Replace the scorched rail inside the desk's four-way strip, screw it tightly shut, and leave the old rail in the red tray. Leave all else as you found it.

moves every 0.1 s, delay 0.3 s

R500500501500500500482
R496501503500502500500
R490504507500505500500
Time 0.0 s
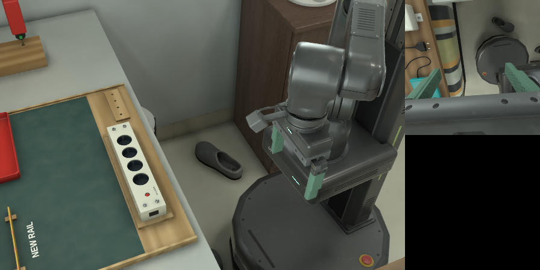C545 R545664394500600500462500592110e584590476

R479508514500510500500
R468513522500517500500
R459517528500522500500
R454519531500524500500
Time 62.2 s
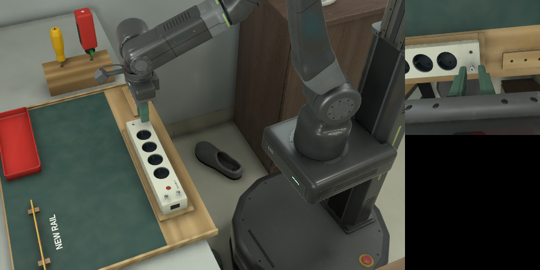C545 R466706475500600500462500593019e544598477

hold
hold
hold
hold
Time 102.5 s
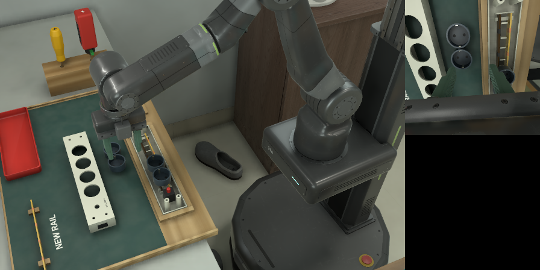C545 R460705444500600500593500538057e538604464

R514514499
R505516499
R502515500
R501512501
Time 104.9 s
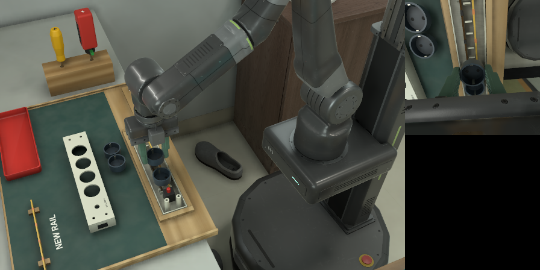C545 R475706442500600500593500538041e550598466

R460505483
R463507484
R477510490
R491512496
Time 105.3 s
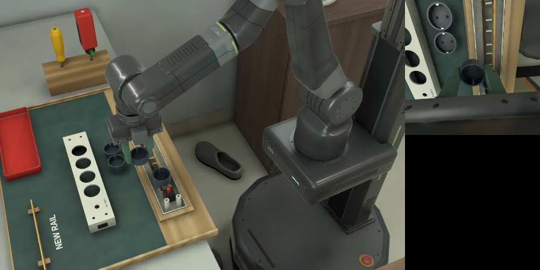C545 R462704437501600501593499538041e540603462

R499512500
R501512500
R501512500
R501511500
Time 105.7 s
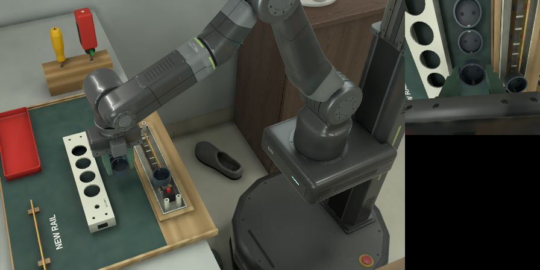C545 R456710434500600500593500538041e534607459

R501510501
R501509501
hold
R501501500500500500513
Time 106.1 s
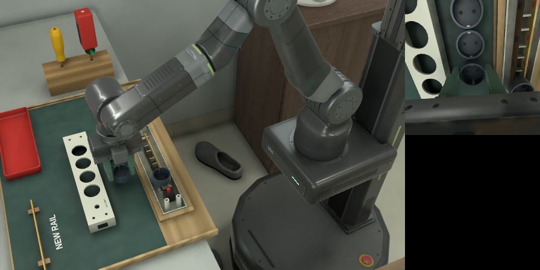C545 R456715434500600500593500538041e532609458

hold
hold
hold
hold
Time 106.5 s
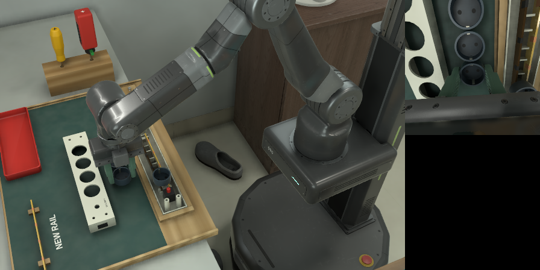C545 R456716434500600500593500538041e532609457

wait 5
R500500501
hold
hold
R501499501
hold
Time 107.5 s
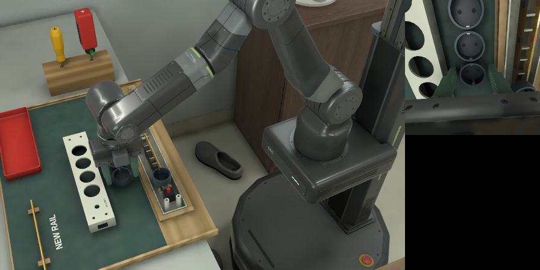C545 R456716434500600500593500538054e532609457

R501498501
R501492500
R501484500
R505475500
R512471500500500501503
R528478498
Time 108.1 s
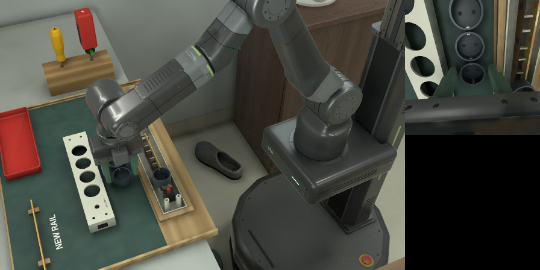C545 R456713434500600500593500538054e533608458

R542490497
R546497496
R542500497
R528507498
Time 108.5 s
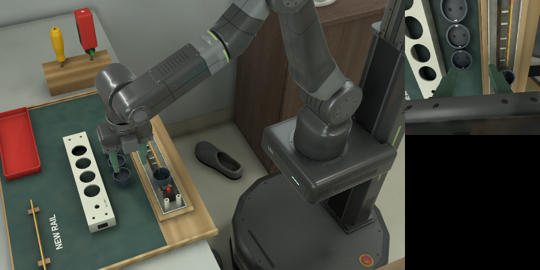C545 R467705433499600500593501538057e544602461

R514513499
R505515500
R502514501
R501513500
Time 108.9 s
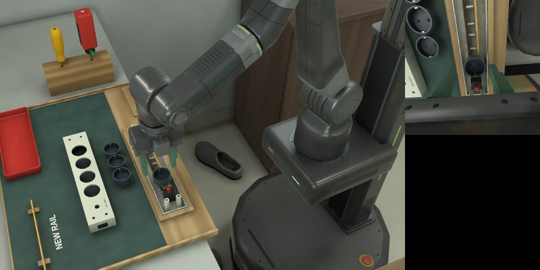C545 R479707432499600501593501538057e551598462

R501511500
R501506501
hold
hold
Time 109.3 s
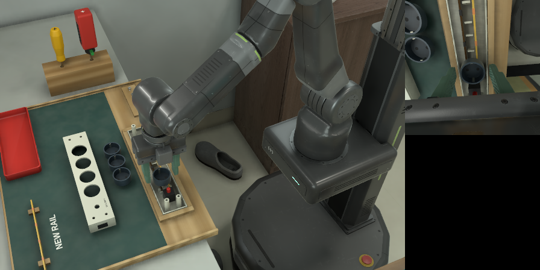C545 R480713432499600501593500538057e549599461

R500499500499500500476
hold
R501499500500500500500
hold
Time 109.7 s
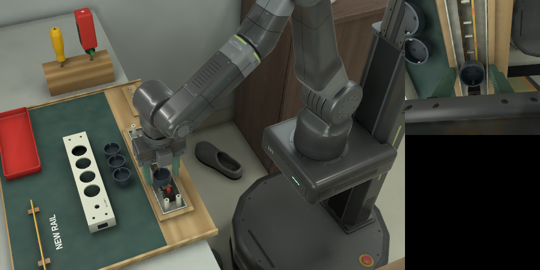C545 R480714432500600500593500538057e549600461

hold
hold
R501494500
R501488500
R501483501
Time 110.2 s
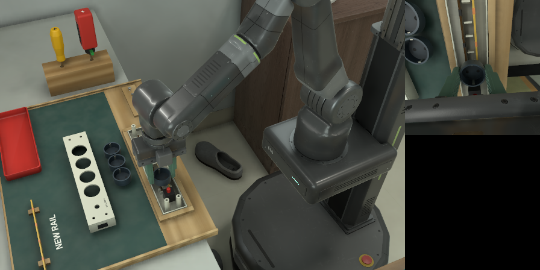C545 R480714432500600500593500538041e549600461

R500482501
R498482500
R494483497
R480491492
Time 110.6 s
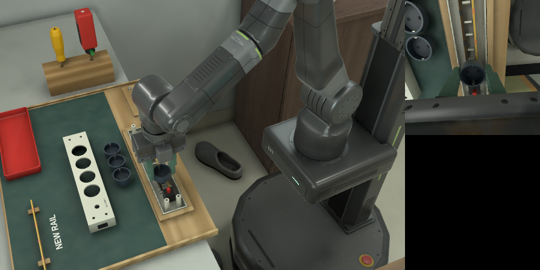C545 R480709432500600500593500538041e551598462

R466499486
R460505483
R463507484
R477510490
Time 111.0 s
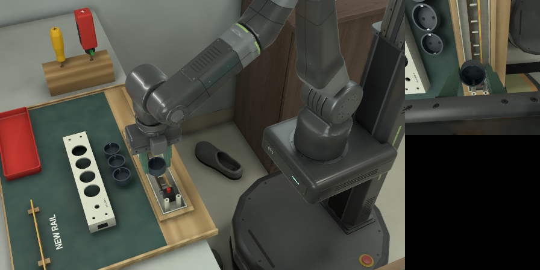C545 R476703430500600500593500538041e550599462

R491513496
R499512500
R501512501
R501511500
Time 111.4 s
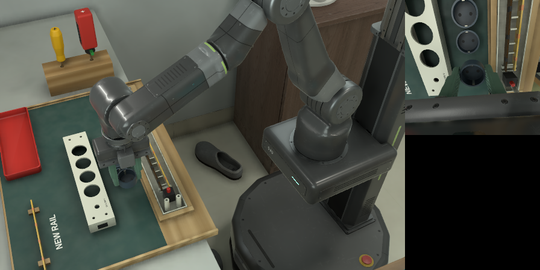C545 R460708424500600500593500538041e537607455

R500511500
R501510501
R501509501
R501505500
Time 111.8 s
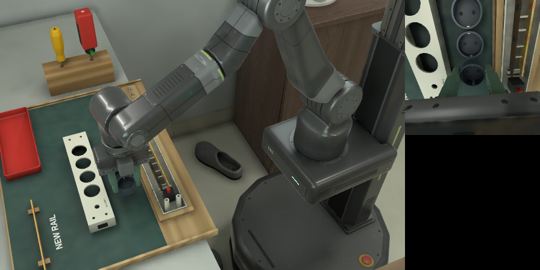C545 R460712424500600500593500538041e536608454

R501502500500500500513
hold
hold
hold
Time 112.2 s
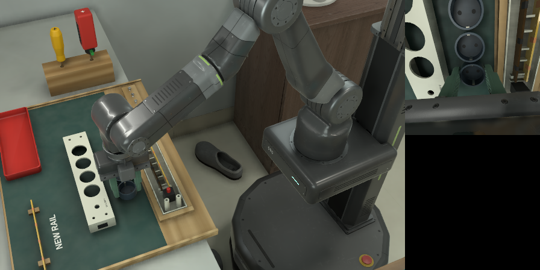C545 R460716424500600500593500538041e534609453

hold
hold
hold
hold
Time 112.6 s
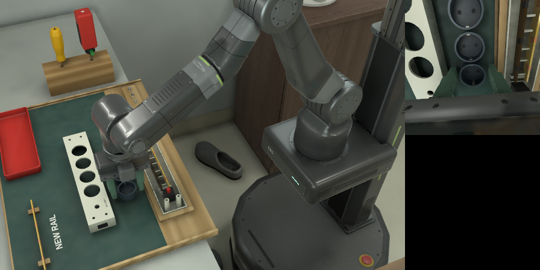C545 R460716424500600500593500538054e534609453

R500491501
R501481501
R504474506
R509473512500500500460
R519481526500500500460
R527494537500500500460
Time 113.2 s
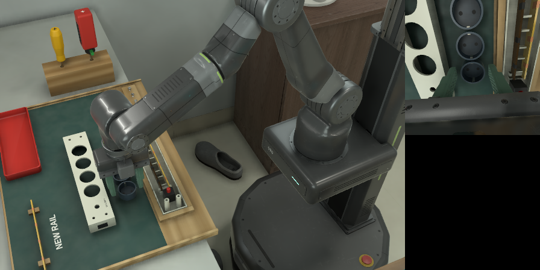C545 R460711424500600500593500538054e537607455

R526505536
R521513528500500499478
R512517516
R504517506
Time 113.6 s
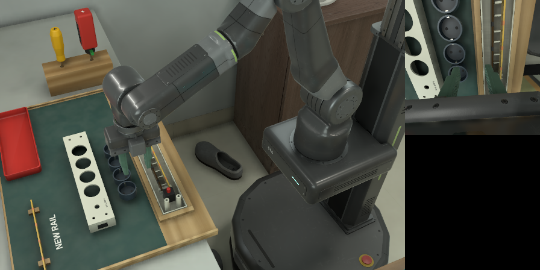C545 R469706436499600500593501538021e546600463

R501511500
R501503500
hold
hold
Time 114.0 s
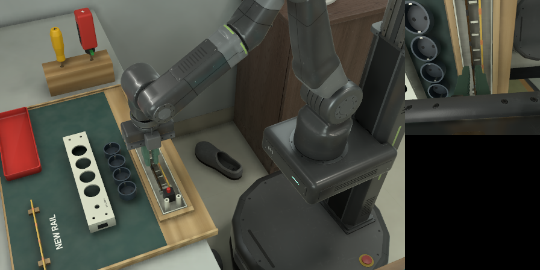C545 R473713442500600500593500538009e545600464

R501503500
R501507500
R501509500
R501508500
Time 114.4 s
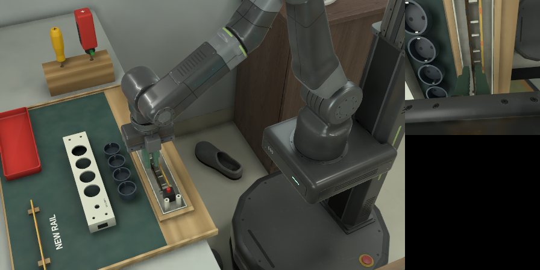C545 R473713441500600500593500538009e545600464

R501504500500500501500
hold
hold
hold
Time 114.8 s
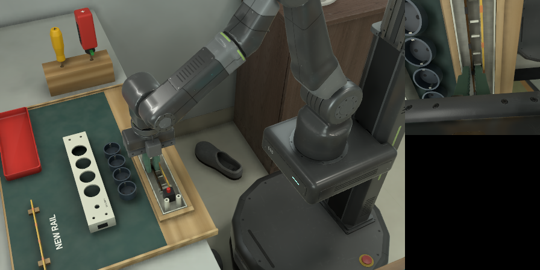C545 R473717441500600500593500538009e543601463

R501499501500500500491
hold
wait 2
R501500500
hold
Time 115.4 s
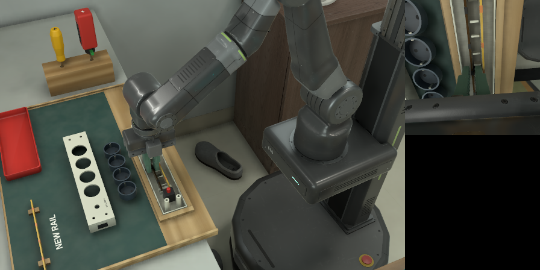C545 R474717441500600500593500538003e544601463

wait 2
R500491500
R500481500
R496471501
R488469502500500501500
R470478502499500502500
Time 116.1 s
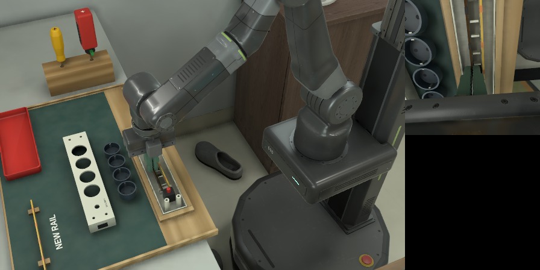C545 R473714441500600500593500538003e545600464

R453490503499500503500
R440497504498500504500
R435499505498500505500
R434499505498500505500
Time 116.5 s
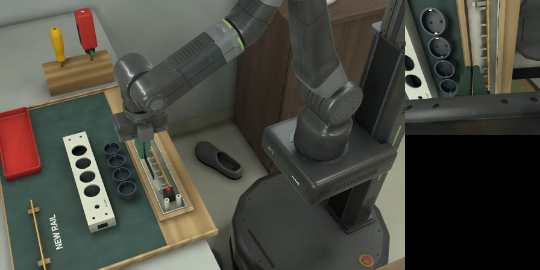C545 R464704442498600499593502538003e541602465

R433499504498500505500
R433499504498500506500
R433499505498500506500
R436498504498500505500
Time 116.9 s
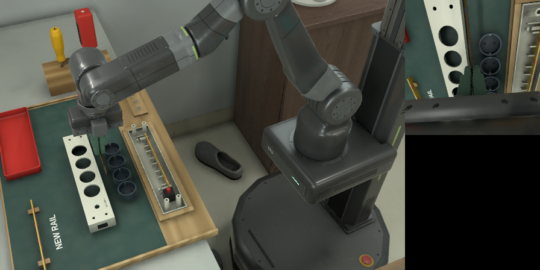C545 R436704444492600496592509538003e523614463

R442499504498500504500
R458499503499500504500
R474499502
R489498500500500502500
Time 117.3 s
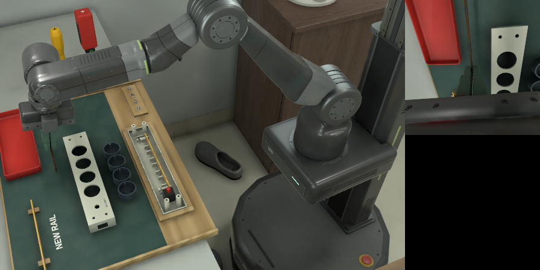C545 R407703446486599494591516537003e504632462

R497499500
hold
hold
R497501506
